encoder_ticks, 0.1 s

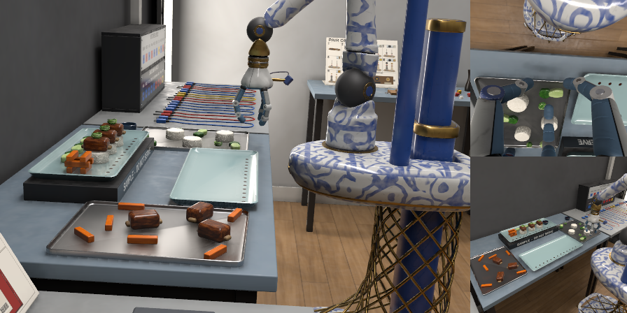R joints -43 -5 -42 136 -4 48 -65, 337 -1 94, 0 1 -100, 37 93 1, 55, tips 0 -36 146, 30 18 147, -30 18 147. Torso joints 499. Base. Camera 197 1784 450, 10 -96 -26, -99 -12 5
1556,1991,1567,3599,2006,2589,1311,55,0,-36,146,30,18,147,-30,18,147,499,0,0,2048

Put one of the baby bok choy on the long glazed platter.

1556,1990,1568,3600,2006,2589,1311,55,0,-36,146,30,18,146,-31,18,146,499,31,-9,2079
